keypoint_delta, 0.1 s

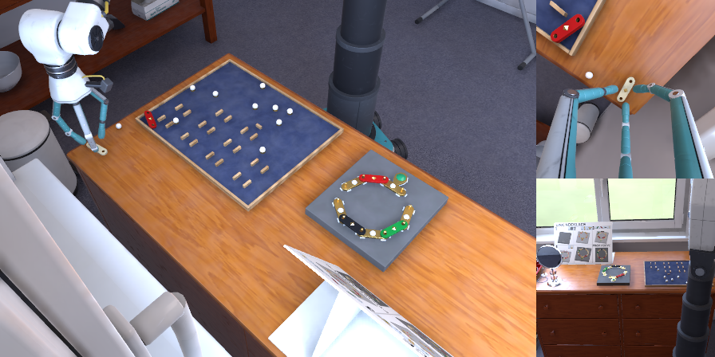R -430 810 779, -1 100 -1, -58 -2 -82, 34, tips 0 -23 199, 20 11 199, -20 12 199. Base. Camera 837, -2 78 63, 100 3 0

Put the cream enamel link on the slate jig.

R499502499504500504500500496t500501500i500501500m499500500 B500500500
